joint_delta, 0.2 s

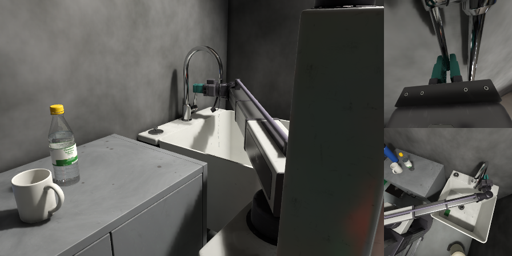R joints 52 230 230 91 -73 -90, 747 -617 1010, 94 35 1, -35 94 0, 12. Torso joints 539. Base. Camera -130 559 1309, 58 -75 -33, -79 -61 -1

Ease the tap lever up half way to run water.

R505497497491495479497 B500500500
